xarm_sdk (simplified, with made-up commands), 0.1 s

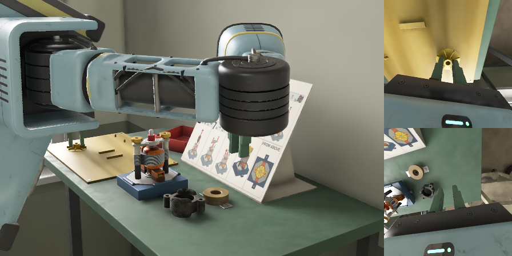R 415 -320 162, 0 0 -100, -11 -99 0, 22. L 378 334 22, 0 0 -100, -92 38 0, 22. Base. Camera -297 -1055 500, 60 75 -28, 78 -63 0
right.set_servo_cartesian([414.5, -319.6, 162.3, -179.9, 0.0, -6.6])
right.set_gripper_position(169)
left.set_servo_cartesian([378.0, 334.1, 22.3, -179.8, 0.1, -112.5])
left.set_gripper_position(169)
base.move(0.0, 0.0, 0.0)

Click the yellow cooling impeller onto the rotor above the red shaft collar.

left.set_servo_cartesian([378.1, 334.2, 22.5, -179.8, 0.1, -112.5])
left.set_gripper_position(65)
base.move(-0.1, -0.1, 0.0)
